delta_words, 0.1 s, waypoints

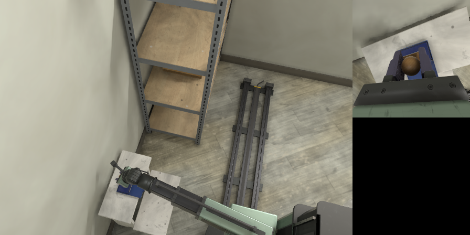R -290 1492 453, -51 83 23, 42 0 91, 30. Base. Camera 2129, 0 88 48, 100 0 0

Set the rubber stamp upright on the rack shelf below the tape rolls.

R up 30 tipaway 0 close 30
